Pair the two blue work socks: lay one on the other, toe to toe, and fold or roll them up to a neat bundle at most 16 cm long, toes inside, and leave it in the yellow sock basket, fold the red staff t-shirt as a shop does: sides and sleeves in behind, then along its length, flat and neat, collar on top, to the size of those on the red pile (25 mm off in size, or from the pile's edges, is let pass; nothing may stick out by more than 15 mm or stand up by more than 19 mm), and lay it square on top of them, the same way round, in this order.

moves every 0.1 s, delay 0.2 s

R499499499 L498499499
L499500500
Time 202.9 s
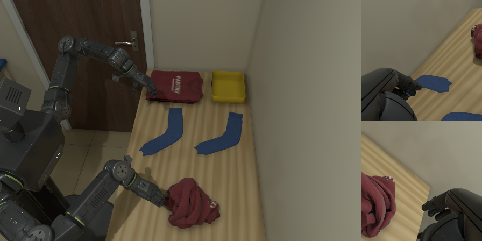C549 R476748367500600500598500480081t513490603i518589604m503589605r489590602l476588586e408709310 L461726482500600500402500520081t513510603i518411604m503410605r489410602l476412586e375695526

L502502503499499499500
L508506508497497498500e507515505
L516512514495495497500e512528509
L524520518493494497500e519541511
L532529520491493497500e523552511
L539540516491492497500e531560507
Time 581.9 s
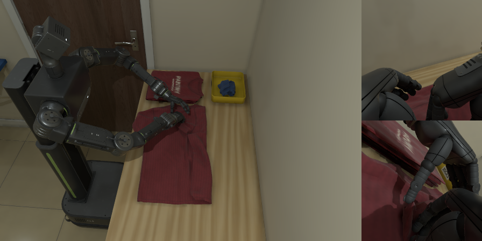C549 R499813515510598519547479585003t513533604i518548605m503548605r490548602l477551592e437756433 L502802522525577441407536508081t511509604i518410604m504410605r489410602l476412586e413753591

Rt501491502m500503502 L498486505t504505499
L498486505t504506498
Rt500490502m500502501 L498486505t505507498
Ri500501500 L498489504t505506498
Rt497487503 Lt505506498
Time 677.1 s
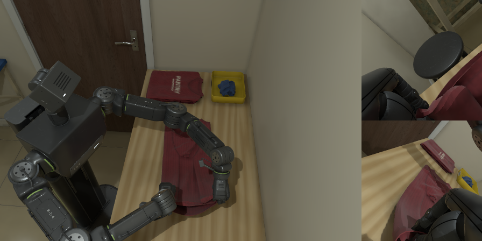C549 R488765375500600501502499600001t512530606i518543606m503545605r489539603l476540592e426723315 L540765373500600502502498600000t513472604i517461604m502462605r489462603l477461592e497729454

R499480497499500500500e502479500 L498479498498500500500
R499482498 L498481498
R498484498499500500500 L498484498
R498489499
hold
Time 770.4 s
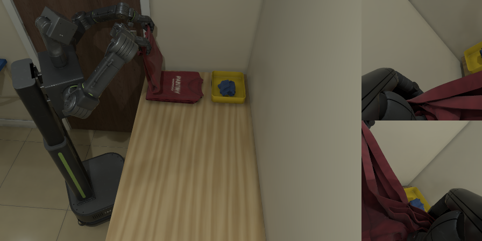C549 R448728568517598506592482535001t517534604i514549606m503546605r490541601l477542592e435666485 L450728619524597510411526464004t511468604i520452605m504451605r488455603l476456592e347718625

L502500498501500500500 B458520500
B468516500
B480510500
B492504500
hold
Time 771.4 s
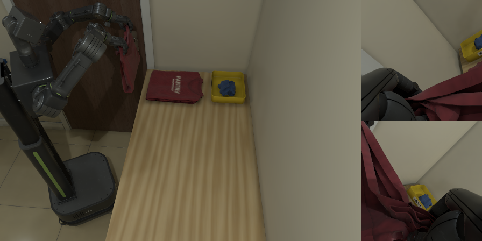C549 R423729568516598506592483535001t517534604i514549606m503546605r490541601l477542592e412667486 L425729619524597510410526464004t511468604i520452605m504451605r488455603l476456592e324718626

hold
R501500498
hold
hold
hold
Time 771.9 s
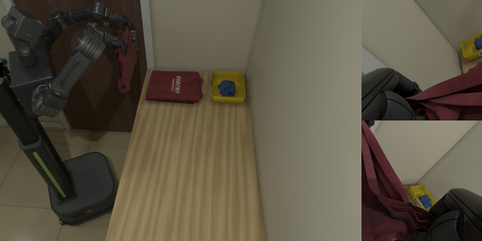C549 R423729568516598506592483535001t517534604i514549606m503546605r490541601l477542592e412667486 L425729619524597510410526464004t511468604i520452605m504451605r488455603l476456592e325718626

hold
hold
hold
hold
hold
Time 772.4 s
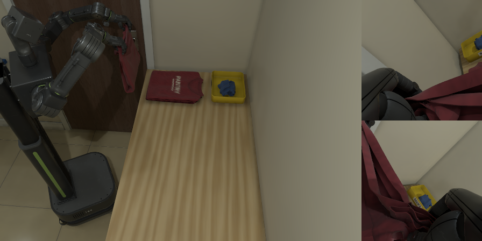C549 R423729568516598506592483535001t517534604i514549606m503546605r490541601l477542592e412667486 L425729619524597510410526464004t511468604i520452605m504451605r488455603l476456592e324718626

hold
hold
hold
hold
hold
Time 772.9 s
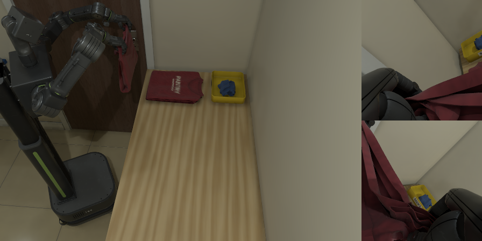C549 R423729568516598506592483535001t517534604i514549606m503546605r490541601l477542592e412667486 L425729619524597510410526464004t511468604i520452605m504451605r488455603l476456592e324718626

hold
hold
hold
hold
hold
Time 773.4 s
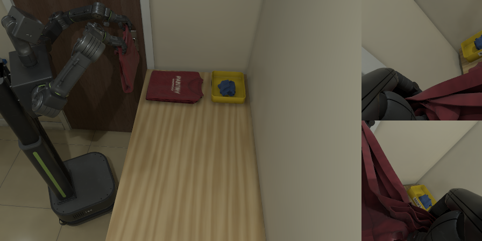C549 R423729568516598506592483535001t517534604i514549606m503546605r490541601l477542592e412667486 L425729619524597510410526464004t511468604i520452605m504451605r488455603l476456592e324718626

hold
hold
hold
hold
hold
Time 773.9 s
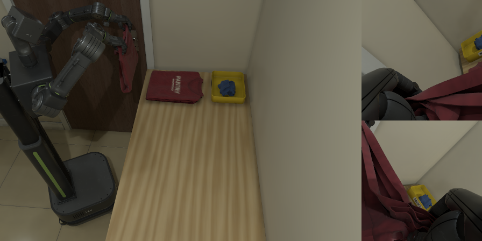C549 R423729568516598506592483535001t517534604i514549606m503546605r490541601l477542592e412667486 L425729619524597510410526464004t511468604i520452605m504451605r488455603l476456592e324718626

hold
R500507498500500501500 L499507498500499501500
R500516498499501502500e509513505 L500516498499499502500
R500525498499502503500e514522508 L500525498499499503500
R501531498499502503500e515525509 L501531499499498503500
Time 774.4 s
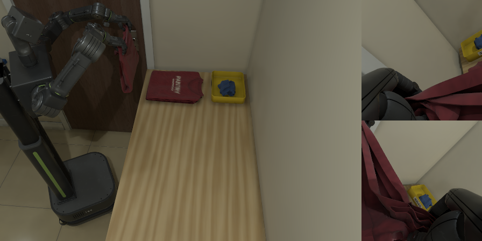C549 R423731568515599506592484535001t517534604i514549606m503546605r490541601l477542592e413668486 L424731619523597510410525464004t511468604i520452605m504451605r488455603l476456592e324719626

R501535498499502503500e516528509 L501535499499498503500
R501536498499502504500e516530509 L501536499499498504500
R501536498499503504500e515531509 L501535498498498504500
R502534498499503504500e514532508 L502534498
R505532499499503504500e514533507 L505531498498499503500
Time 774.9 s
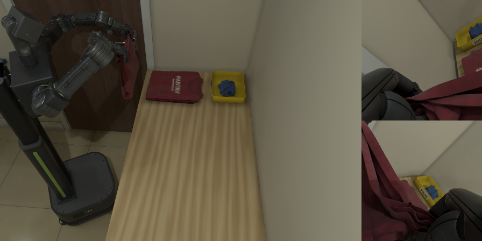C549 R424747568510599503594490532001t517534604i514549606m503546605r490541601l477542592e420679490 L425747619517598508410519461004t510469604i520452605m504451605r488455603l476456592e324723625

R508530499499504504500e512530505 L508529499499500503500
R514528498499505504500 L515527499499500503500
R520526498499506504500 L521526499499500503500
R526525499499506504500 L527525499499500503500
R530524499499506504500 L531524499
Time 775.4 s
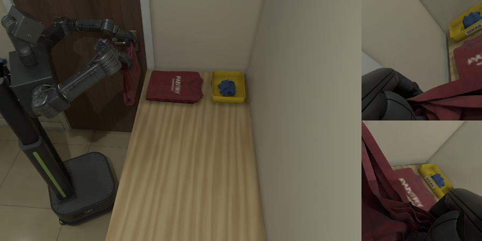C549 R428759568504600501596496526001t517534604i514549606m503546605r490541601l477542592e424691492 L430759619513599506409514460004t510469604i520452605m504451605r488455603l476456592e329727624

R532524499499506504500 L533523499500500502500
R532523499499507504500 L533523499500500501500
R532523499500507503500 L532522499500499501500
R530522500500506503500 L531522500
R528523500500506502500 L529522500500500500500
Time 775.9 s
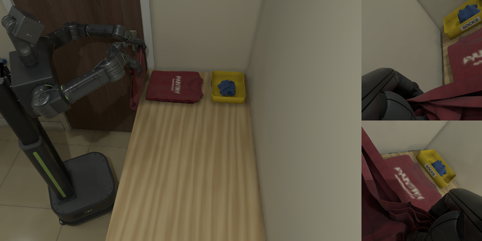C549 R442770569498600499599503516001t517534604i514549606m503546605r490541601l477542592e427700492 L445770620509599504409510460004t510469604i520452605m504451605r488455603l476456592e343732620

R526523499500506502500e502529504 L527523500500502500500
R525524499500506501500e502535502 L526523500501503499500
R525524499500506501500e501536503 L525523500501504499500
R524523499500506501500 L524523500501505499500
R523522499501506501500e496533506 L523522500501505499500
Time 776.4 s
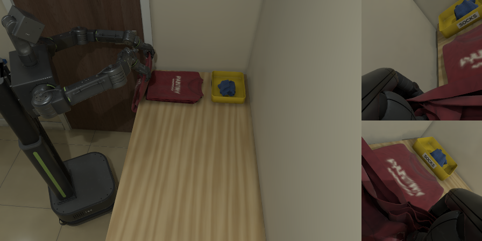C549 R453781569494600499600506508001t517533604i514549606m503546605r490541601l477542592e428713494 L457781620509600504408510463004t510469604i520452605m504451605r488455603l476456592e354736614

R520519500501505501500e495533506 L521518500501505499500
R517516499501504500500e495530505 L517515499500504499500
R511510498500503500500 L511509499
hold
hold
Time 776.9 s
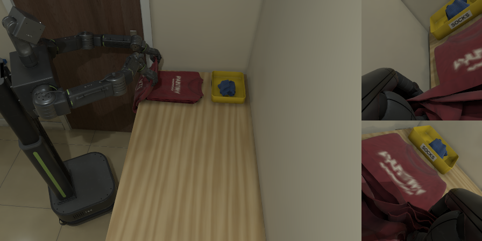C549 R461788570493600500600507502001t517533604i514549606m503546605r490541601l477542592e426724495 L464788621510599503405510469005t511469604i520452605m504451605r488455603l476456592e363739607

hold
hold
hold
hold
B502499500
B510494500
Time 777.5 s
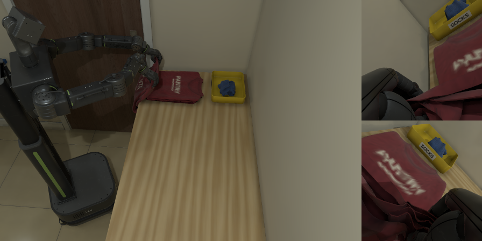C549 R461788570493600500600507501001t517533604i514549606m503546605r490541601l477542592e426725496 L465788621510599503406510469005t511469604i520452605m504451605r488455603l476456592e363739607

B522487500
B533481500
B540478500
B542476500
B539477500
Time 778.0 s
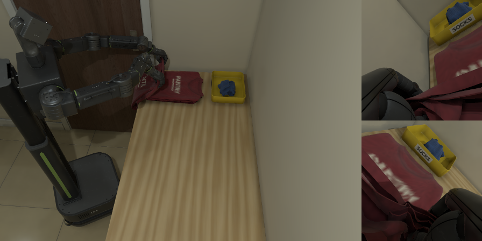C549 R476788568493600500600507501001t517533604i514549606m503546605r490541601l477542592e441725494 L480788619510599503405510469005t511469604i520452605m504451605r488455603l476456592e379739605

B533481500
B523487500
B511494500
hold
hold
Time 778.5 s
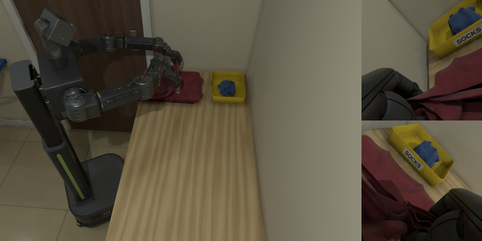C549 R494788567492600500600508501001t517533604i514549606m503546605r490541601l477542592e459725493 L498789618510599503405510469005t511469604i520452605m504451605r488455603l476456592e395739605

R498499499
hold
hold
hold
hold
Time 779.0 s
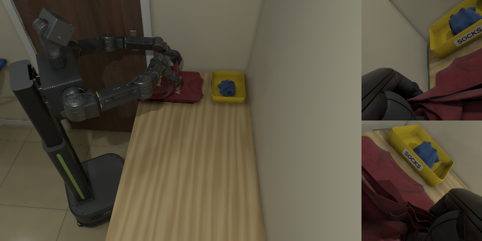C549 R493788567493600500600507501001t517533604i514549606m503546605r490541601l477542592e458725493 L497788618510599503405510469005t511469604i520452605m504451605r488455603l476456592e395739604

hold
hold
hold
hold
R498499498 L498499498 B501500500
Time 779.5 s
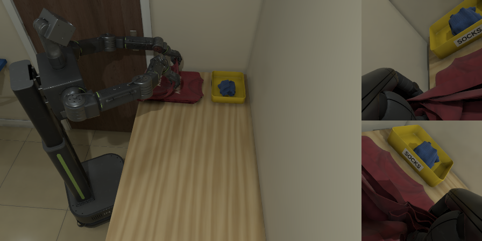C549 R493788567493600500600507501001t517533604i514549606m503546605r490541601l477542592e458725493 L497788618510599503406510469005t511469604i520452605m504451605r488455603l476456592e395739604

R495499499 L495498499 B503499500
R493499499 L492499499 B505497500
R491499499 L490499499 B507496500
R488499498 L488499498 B509496500
R485499498 L485499499 B511495500
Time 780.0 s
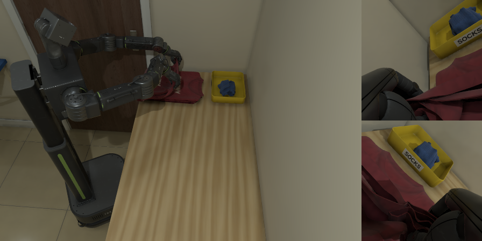C549 R493788567493600500600507501001t517533604i514549606m503546605r490541601l477542592e460725493 L497788618510599503406511469005t511469604i520452605m504451605r488455603l476456592e395740605

R483499499 L483499500 B512494500
R482499499 L481499500 B513494500
R481499499 L481499499 B514493500
R480499499 L480499500 B514493500
R481500499 L480499499 B513493500
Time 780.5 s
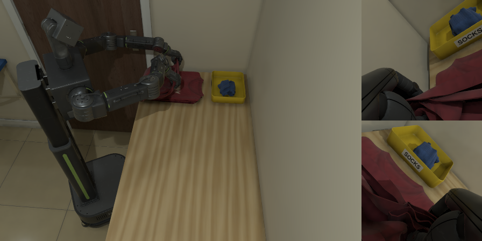C549 R494788567493600500600507501001t517533604i514549606m503546605r490541601l477542592e468725492 L498788618510599503406511469005t511469604i520452605m504451605r488455603l476456592e396740610

R481499499e498496504 L480499499 B512494500
R481499499e498494504 L482499499 B512495500
R484499499e498493504 L484499500 B511495500
R487499499e498493504 L487500500 B509496500
R490499498 L489499499 B506497500
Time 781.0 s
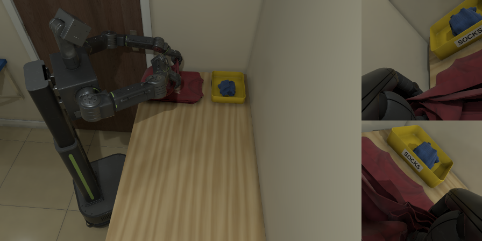C549 R494788567493600500600507501001t517533604i514549606m503546605r490541601l477542592e475723493 L497788618510599503406511469005t511469604i520452605m504451605r488455603l476456592e395740613

R491499498 L491498498 B504498499
hold
hold
hold
hold
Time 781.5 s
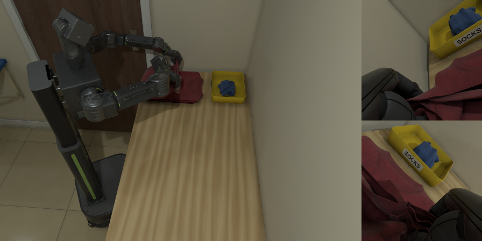C549 R493788567493600500600507501001t517534604i514549606m503546605r490541601l477542592e477721493 L497788618510599503405511469005t511469604i520452605m504451605r488455603l476456592e395740614

L500499499
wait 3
R501502498 L501501498
R504505498500501500500 L504504498
R507508498500502500500 L507508498500501501500
R508509498500502501500 L508510499
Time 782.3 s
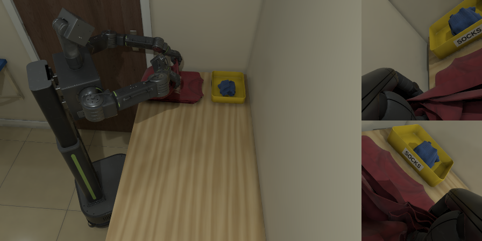C549 R494789567493600500600507501001t517533604i514549606m503546605r490541601l477542592e477722493 L497789618510599503405510469005t511469604i520452605m504451605r488455603l476456592e396740614

R509510498500502501500e497515501 L509510499
R510510497500503501500e497516501 L509511498
R510511497 L509510498500501500500
R509511497501503500500 L509510498
R508510497 L508509498500501501500
